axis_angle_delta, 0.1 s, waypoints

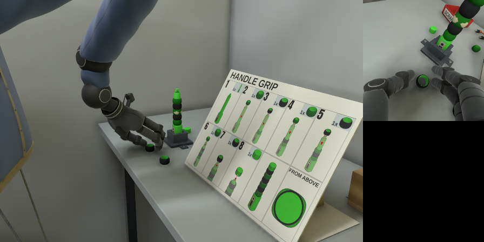R 496 217 28, 49 48 -72, 83 -52 22, 35, tips 0 -30 177, 15 27 178, -15 29 178. Camera 521 -776 431, 7 94 -32, 100 -8 0

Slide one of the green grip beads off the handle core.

position: 1.1 0.9 6.0; rotation: -0.20 -0.78 -0.60 0.3; gripper: 3.8; thumb: 0.0 -0.2 -0.1; index: 0.0 0.2 0.0; middle: 0.0 0.0 0.0
